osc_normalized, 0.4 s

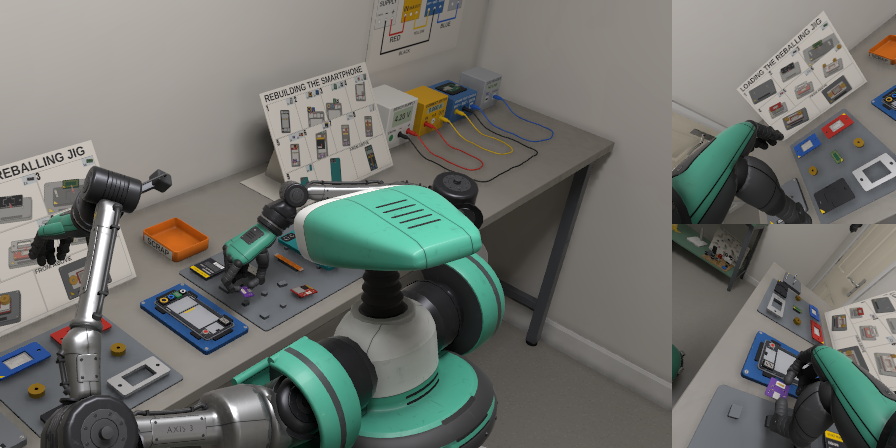R 480 -92 52, -1 8 -100, 18 98 8, 9, tips 17 29 107, 18 63 108, 7 44 65, -10 41 58, -22 40 53. L 457 301 281, 0 0 -100, -100 0 0, 96, tips 15 12 123, 21 -106 124, 4 -106 125, -13 -107 122, -28 -104 102. Base. Camera -490 939 1055, 51 -70 -50, -75 -65 12

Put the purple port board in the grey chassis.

[-0.033, 0.168, -0.003, -0.009, 0.118, -0.758, 1.00, 0.000, 0.000, 0.000, 0.000, 0.000, 0.000, 0.000, 0.000, 0.000, 0.000, 0.000, 0.000, 0.000, 0.000, 0.000, 0.000, 0.000, 0.000, 0.000, 0.000, 0.000, -1.00, 0.000, 0.000, 0.000, 0.000, 0.000, 0.000, 0.000, 0.000, 0.000, 0.000, 0.000, 0.000, 0.000, 0.000, 0.000, 0.000, 0.000, 0.000]
